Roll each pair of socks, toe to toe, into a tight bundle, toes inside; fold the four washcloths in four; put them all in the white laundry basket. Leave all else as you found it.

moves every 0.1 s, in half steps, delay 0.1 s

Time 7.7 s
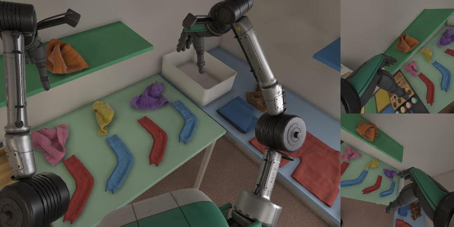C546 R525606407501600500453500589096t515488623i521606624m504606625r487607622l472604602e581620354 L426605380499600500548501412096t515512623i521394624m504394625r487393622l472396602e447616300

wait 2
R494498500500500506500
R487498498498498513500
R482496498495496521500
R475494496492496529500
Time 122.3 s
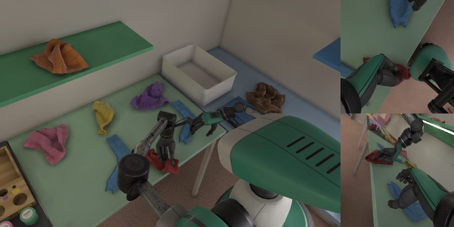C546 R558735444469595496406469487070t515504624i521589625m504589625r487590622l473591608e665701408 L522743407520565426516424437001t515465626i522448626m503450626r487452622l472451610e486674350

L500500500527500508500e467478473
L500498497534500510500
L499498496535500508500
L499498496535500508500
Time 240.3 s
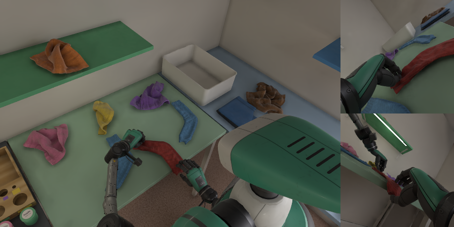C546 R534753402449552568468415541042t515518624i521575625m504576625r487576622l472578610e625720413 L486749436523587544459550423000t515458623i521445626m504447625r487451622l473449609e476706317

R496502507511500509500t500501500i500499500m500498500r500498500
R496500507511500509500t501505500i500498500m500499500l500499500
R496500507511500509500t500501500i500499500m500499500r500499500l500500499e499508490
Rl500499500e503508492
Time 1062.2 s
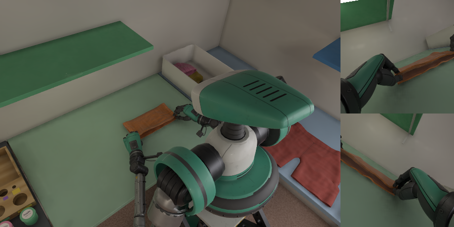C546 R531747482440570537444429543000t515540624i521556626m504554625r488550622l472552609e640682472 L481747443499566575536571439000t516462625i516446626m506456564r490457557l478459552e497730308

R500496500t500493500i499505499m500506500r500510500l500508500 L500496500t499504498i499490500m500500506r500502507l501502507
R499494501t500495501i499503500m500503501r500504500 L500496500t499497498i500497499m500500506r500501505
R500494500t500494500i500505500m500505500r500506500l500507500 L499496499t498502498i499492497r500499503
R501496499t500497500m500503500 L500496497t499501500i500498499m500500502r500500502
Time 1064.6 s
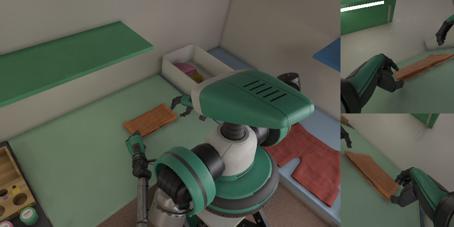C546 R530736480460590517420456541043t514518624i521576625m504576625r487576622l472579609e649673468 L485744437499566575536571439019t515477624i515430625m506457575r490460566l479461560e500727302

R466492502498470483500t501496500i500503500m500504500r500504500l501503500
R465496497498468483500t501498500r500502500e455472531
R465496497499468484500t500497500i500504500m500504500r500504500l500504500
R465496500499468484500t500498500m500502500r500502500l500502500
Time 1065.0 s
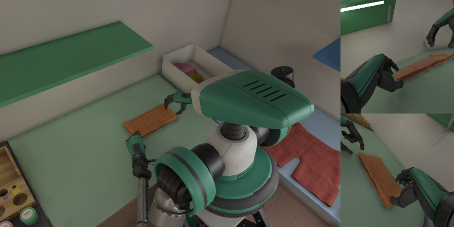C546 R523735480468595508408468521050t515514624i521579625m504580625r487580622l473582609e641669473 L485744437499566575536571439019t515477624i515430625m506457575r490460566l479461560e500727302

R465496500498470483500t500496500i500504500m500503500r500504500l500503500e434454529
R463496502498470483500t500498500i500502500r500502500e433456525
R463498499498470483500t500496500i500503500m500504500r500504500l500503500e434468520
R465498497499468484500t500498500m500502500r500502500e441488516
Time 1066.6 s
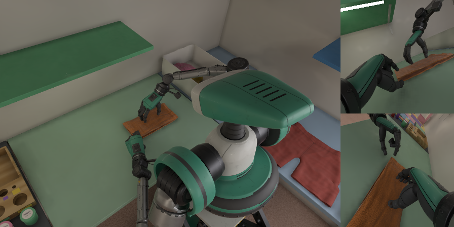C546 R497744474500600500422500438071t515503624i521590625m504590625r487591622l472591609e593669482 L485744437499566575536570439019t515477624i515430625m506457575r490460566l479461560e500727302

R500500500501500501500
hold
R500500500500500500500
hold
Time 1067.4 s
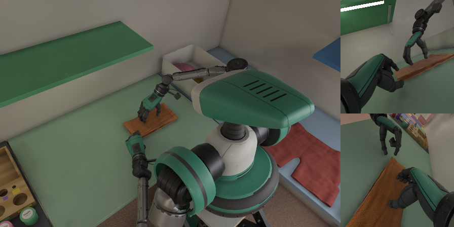C546 R497745474500600500422500437071t515503624i521590625m504590625r487591622l472591609e592670482 L485744437499566575536571439019t515477624i515430625m506457575r490460566l479461560e500727302

R500510500
R500512500
R501512499
hold
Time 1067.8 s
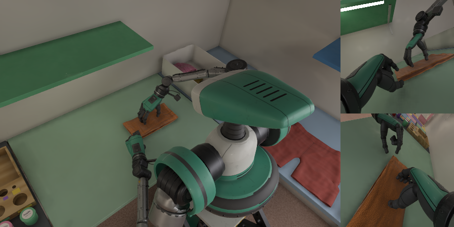C546 R497747474500600500422500438071t515503624i521590625m504590625r487591622l472591609e592671482 L485744437499566575536570439019t515477624i515430625m506457575r490460566l479461560e500727302

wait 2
R500500500
R500502500
R500504500
R500506500
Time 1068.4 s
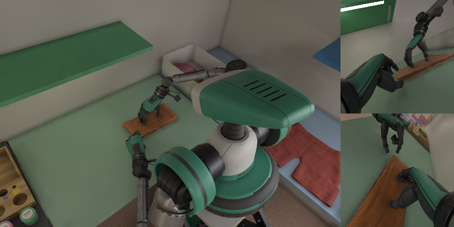C546 R497748474500600500422500438071t515503624i521590625m504590625r487591622l472591609e592672482 L485744437499566575536571439019t515477624i515430625m506457575r490460566l479461560e500727302

hold
hold
R500504500m501501500
hold
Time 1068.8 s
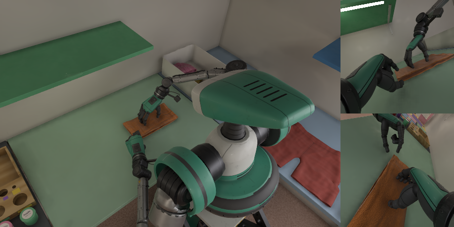C546 R497749474500600500422500437071t515503624i521590625m504590625r487591622l472591609e592672482 L485744437499566575536571439019t515477624i515430625m506457575r490460566l479461560e500727302

Ri500501500
hold
Rt500503500i500498500m500499500r500495500l500497501
R503504500t500509500i500494500m500498500r500493500l500495501
R504504502t501516500i500491500m500496500l500495500
R506504503t501523499i499487500m500493500r500496500l500497499
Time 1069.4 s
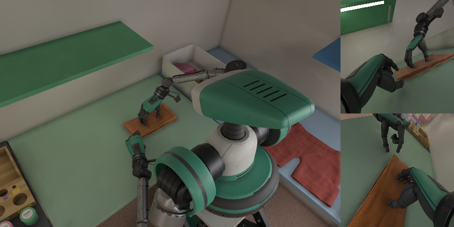C546 R497749474500600500422500438066t515507624i521587625m504589625r487586622l473586610e592672482 L485744437499566575536571439019t515477624i515430625m506457575r490460566l479461560e500727302

R506506503t501521498i499487500m500491500r500495500l500498499
R506506503t501513498i500489500m500491500r500492500l500495498
R507504504t500504499i500494500m500495500r500494500
R507504504t500494501i500501500m500499500r500499500l499500500
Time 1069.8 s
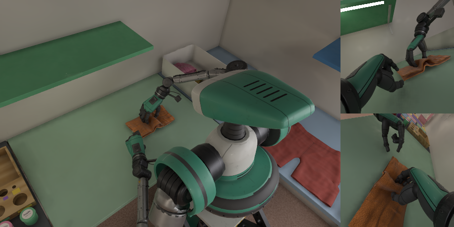C546 R498749475500600500422500438034t516528623i521575625m504579625r487579622l473580609e592672482 L485744437499566575536571439019t515477624i515430625m506457575r490460566l479461560e500727302

Rt499488502i500504500r500502500
R504504504t499487502i500505500m500501501r500503500l500503500
R507504504i500502500m500498501r500499500l500499500
R507506504t500494500i500501500r500499500
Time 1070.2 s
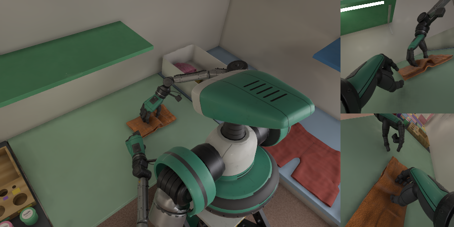C546 R499749476500600500422500437045t515518624i521577625m504580625r487580622l472582609e593672482 L485744437499566575536571439019t515477624i515430625m506457575r490460566l479461560e500727302

R507506504t500501500m500499500r500496500l500496500
Rt501507499i500497500m500499499r500495500l500495500
R507506504t501515498i500493499m500497499
Rt502521496i500490499m500495499
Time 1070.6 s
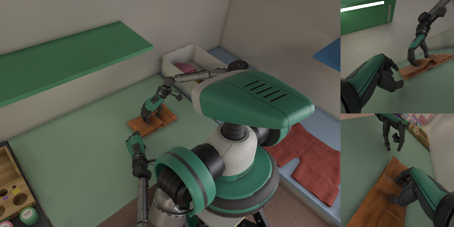C546 R500749476500600500422500437043t515520624i521577625m504578625r487575622l472577609e594672482 L485744437499566575536571439019t515477624i515430625m506457575r490460566l479461560e500727302

R503504503t501520495i500489498m500494499r500497500l500498500
Rt501513497i500491499m500495500r500496500l500496500
R501504501t500502500i500495500r500495500l500495500
Rt499497502i500498500m500498501r500495500l500495500
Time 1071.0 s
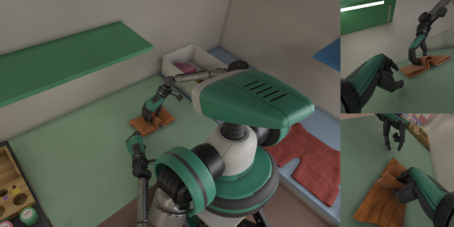C546 R500749477500600500422500437016t516539620i521568624m504571624r487571622l472573609e594673482 L485744437499566575536571439019t515477624i515430625m506457575r490460566l479461560e500727302

Rt499495502i500499500r500496500l500496500
Rt499495502r500496500l500497500
Rl501497500
Rt500496501i500500501
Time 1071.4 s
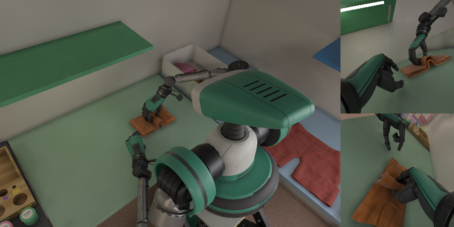C546 R500749477500600500422500437019t516534623i521567624m504570625r487566622l472568609e594673482 L485744437499566575536571439019t515477624i515430625m506457575r490460566l479461560e500727302

hold
Rt500496501
Rt500496501i500501500l500501500
R503504500t500494501i500502500r500503500l500504500
Rt500492501i500503500m500501501r500505500l500506500
Rt500492501i500503500r500505500
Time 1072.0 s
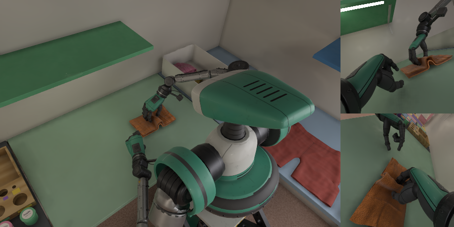C546 R500749477500600500422500437024t515529624i521568625m504570625r487567622l473569609e595672482 L485744437499566575536571439019t515477624i515430625m506457575r490460566l479461560e500727302

Rt499493501i500503501l500503500
Rt499498501i500500501m500499501r500499500l500499500
Rt500504500i500499500m500499500r500495500l500495500
Rt501512498i500495499m500497499r500494500l500494500
Rt501516496i500493498m500496498l500495500
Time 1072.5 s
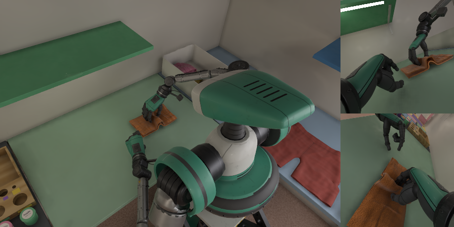C546 R500749477500600500422500437029t515525625i521568626m504570626r487569622l473571609e595672482 L485743437499566575536571439019t515477624i515430625m506457575r490460566l479461560e500727302

Rm500496499r500497500
Rt501515495i500492498m500495499l500498500
Ri500492498
Rt501511496m500496499r500498500
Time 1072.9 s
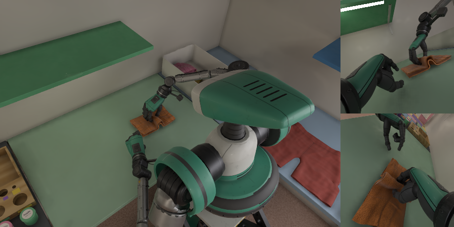C546 R500749477500600500422500437012t516537622i521564624m504566624r487564622l473566609e595672482 L485744437499566575536571439019t515477624i515430625m506457575r490460566l479461560e500727302

Rt501511496i500492498l500498500
Rm500496499r500498500
Ri500492498
R501504501t501511496i500491498r500498500l500499500
Rt501512496m500496500l500499500
hold
Ri499491497m500496499r500499500l500499500
Rt501513495i499490497m500495499r500498500l500498500
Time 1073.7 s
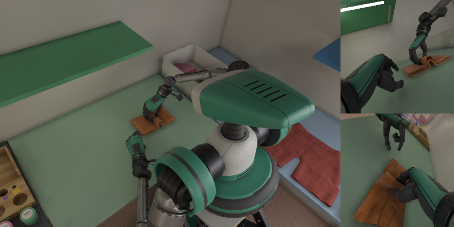C546 R500749477500600500422500437008t516539622i521563625m504563624r487560622l472562609e595673482 L485744437499566575536571439019t515477624i515430625m506457575r490460566l479461560e500727302

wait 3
Rt501514495i500490497
hold
Rr500499500
Ri499489497m500495499l500499500
hold
Rr500498499
R500500500500500500500t501515494m501495498l500499500
R500498500i500489496
R501496501
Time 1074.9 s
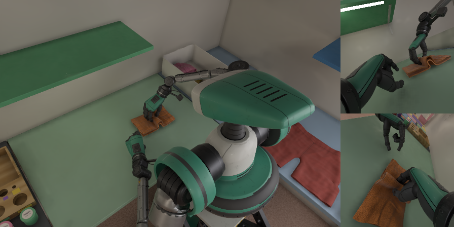C546 R500749477500600500422500437007t516539622i521562625m504562625r487558621l472559609e595672482 L485744437499566575536571439019t515477624i515430625m506457575r490460566l479461560e500727302

R501490501499500499500
R501486501
R501482501
R501480501
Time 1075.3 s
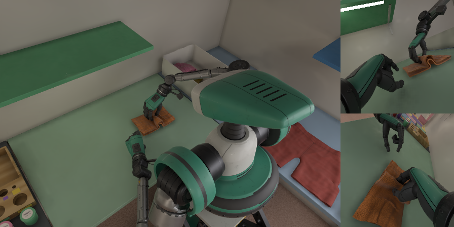C546 R501747477500600499422500437007t517539622i521562625m504562625r487557621l472559609e595672482 L485744437499566575536571439019t515477624i515430625m506457575r490460566l479461560e500727302

R500474500
R500470500
R501466501
R501464501
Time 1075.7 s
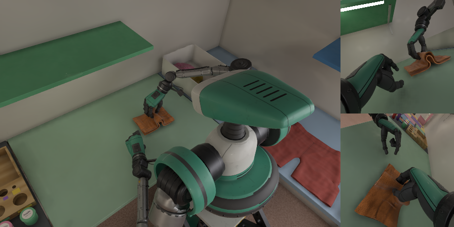C546 R501741477500600499422500437007t517539622i521562625m504562625r487557621l472559609e596670483 L485744437499566575536571439019t515477624i515430625m506457575r490460566l479461560e500727302

R501462501e506478500
R503462500
R503460503
R503464503
